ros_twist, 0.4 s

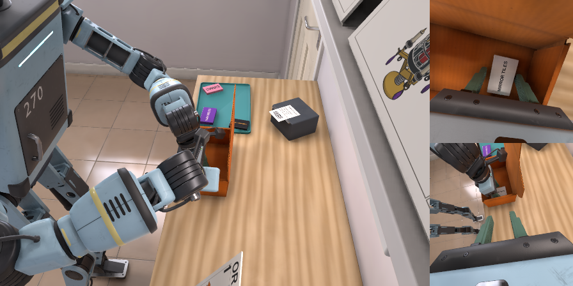R 519 -185 192, 1 65 -76, 100 -1 1, 36. L 509 -7 17, 26 0 -96, 0 -100 0, 62. Base. Camera 613 -734 811, -7 74 -67, 99 10 0

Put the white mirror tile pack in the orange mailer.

right_twist: {linear: {x: 0.000, y: 0.000, z: 0.000}, angular: {x: 0.00, y: 0.00, z: 0.00}}
right_gripper: {position: 0.036}
left_twist: {linear: {x: -0.004, y: 0.002, z: 0.055}, angular: {x: 0.00, y: 0.00, z: 0.00}}
left_gripper: {position: 0.061}
cmd_vel: {linear: {x: 0.000, y: 0.000}, angular: {z: 0.000}}
